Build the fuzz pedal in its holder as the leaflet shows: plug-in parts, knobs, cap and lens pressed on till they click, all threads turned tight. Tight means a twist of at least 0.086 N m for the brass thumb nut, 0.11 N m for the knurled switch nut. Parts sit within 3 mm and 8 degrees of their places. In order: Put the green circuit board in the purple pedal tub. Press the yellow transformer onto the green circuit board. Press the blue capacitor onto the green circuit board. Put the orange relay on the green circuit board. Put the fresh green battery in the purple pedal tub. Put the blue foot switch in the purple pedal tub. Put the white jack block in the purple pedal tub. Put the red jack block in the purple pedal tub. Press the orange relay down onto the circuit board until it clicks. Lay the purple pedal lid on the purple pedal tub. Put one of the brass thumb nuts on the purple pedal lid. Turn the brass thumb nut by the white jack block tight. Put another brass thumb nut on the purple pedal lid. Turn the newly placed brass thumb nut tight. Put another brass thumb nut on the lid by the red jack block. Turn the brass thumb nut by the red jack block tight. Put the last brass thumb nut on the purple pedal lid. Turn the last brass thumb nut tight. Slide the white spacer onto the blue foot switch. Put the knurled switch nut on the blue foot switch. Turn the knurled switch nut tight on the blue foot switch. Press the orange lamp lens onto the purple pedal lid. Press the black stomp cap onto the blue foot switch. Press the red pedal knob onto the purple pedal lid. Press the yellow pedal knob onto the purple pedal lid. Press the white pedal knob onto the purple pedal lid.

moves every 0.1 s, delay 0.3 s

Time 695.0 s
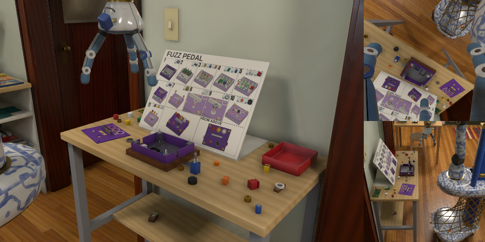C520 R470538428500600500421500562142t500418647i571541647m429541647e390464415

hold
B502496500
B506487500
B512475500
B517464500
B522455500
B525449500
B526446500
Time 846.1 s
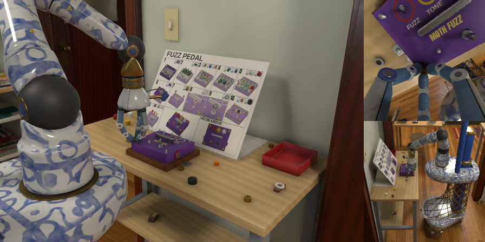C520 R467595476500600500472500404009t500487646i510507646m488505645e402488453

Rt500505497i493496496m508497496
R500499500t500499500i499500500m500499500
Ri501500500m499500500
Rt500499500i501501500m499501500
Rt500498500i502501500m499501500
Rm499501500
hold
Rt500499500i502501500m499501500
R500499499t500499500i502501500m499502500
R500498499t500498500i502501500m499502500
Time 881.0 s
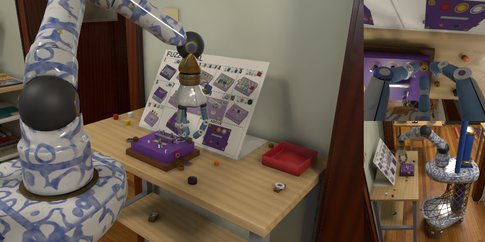C520 R506592475500600500556500417020t500482646i515509646m484509647e438486462

R501499500500442500500
R500500500500442500500
R500500500500443500500
R500499500500443500500e511493486
R500499500500442500500
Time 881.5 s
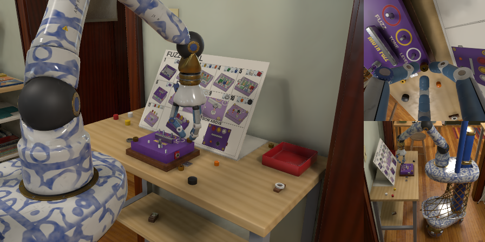C520 R506592475500600500600500501020t500482646i515509646m484509647e444480455

R500500500500442500500
R500500499500443500500
R500500500500443500500e509497490
R500499500500442500500
R500500500500442500500
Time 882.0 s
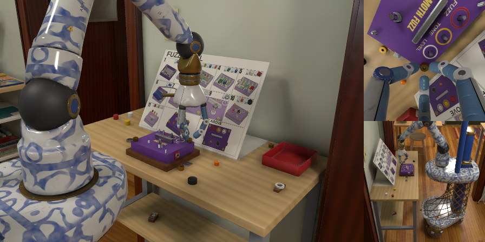C520 R506592475500600501535499594020t500482646i515509646m484509647e452476445

R500500500500442500500
R500500500499442500500
R500499500499443500500
R500500500500443500500e506498493
R500500500500442500500
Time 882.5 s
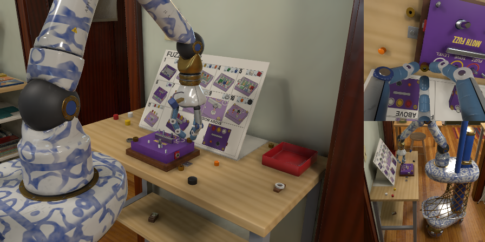C520 R506592475500600500433500574020t500482646i515509646m484509647e457474439

R500500500500442500500
R500502500500456500500
R500507499500479500500
R499508500
R500504500
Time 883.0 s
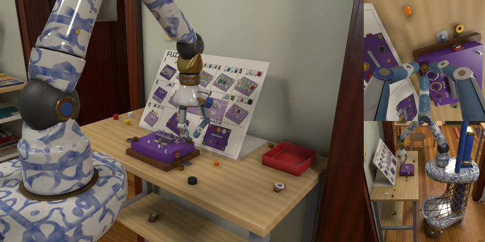C520 R506592475500600500401500488020t500482646i515509646m484509647e460474436

R500500499500500500500
hold
R500500500
Rt500504500i496497500m505497500
hold
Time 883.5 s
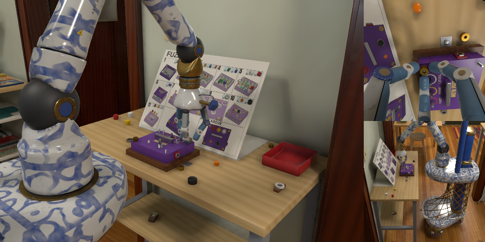C520 R506594475500600500403500478020t500482646i515509646m484509647e462474436

Rt500504500i496497500m505497500
Rt500500499i499500499m502499499
Rt500503498i495498497m506497496
Rt500504498i494497496m508496495
R500500500500513500500m507496496
R500499500501536500500
R500499500501552500500i494497497m507496496e491501509
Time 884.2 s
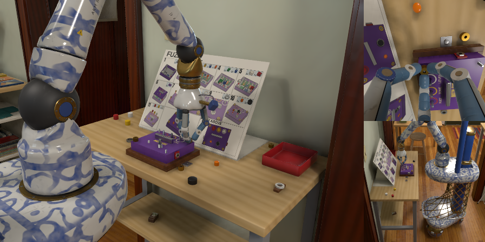C520 R506595475500600500403500478011t500486645i512507646m488507647e462474436

R500500500500558500500t500504498i492497497m508495496
R500500500500558500500t500505498i491497496m508494495
R500499500500558500500m508493495
R500499500500558500500
R501500500500558501500i491498496e490504512
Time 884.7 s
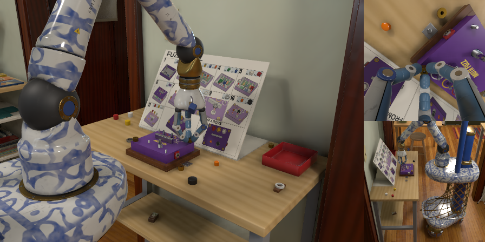C520 R506595475500600501422499563010t500487645i512505646m489507646e458475440

R501500500500557501500
R500500500500557500500
R500500499500558500500
R500500499500558500500e488505514
R501500500500558500500
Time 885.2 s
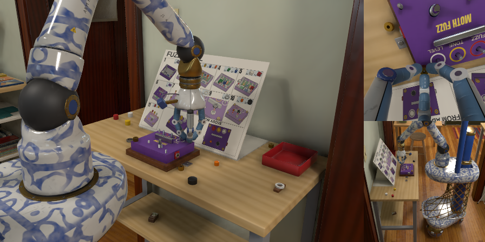C520 R506595475499600501508500600010t500487646i511505646m489507646e454476445

R500500500500558500500
R500500499500558500500
R500500499500557500500e486510517
R500500500500557500500i490499495
R500500500500558500500
